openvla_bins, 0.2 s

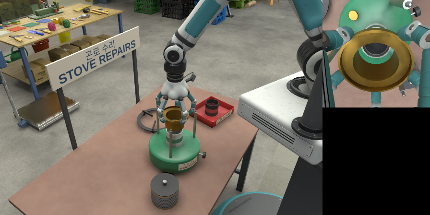R 52 21 1016, 2 83 56, -20 56 -81, 103, tips 0 -61 147, 57 -19 147, 35 47 146, -34 47 146, -56 -19 146. Base. Camera 1476, -2 -83 -56

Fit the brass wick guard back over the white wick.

128 138 135 128 127 129 141 128 128 128 128 129 128 128 128 128 128 128 129 128 128 128 128 128 128
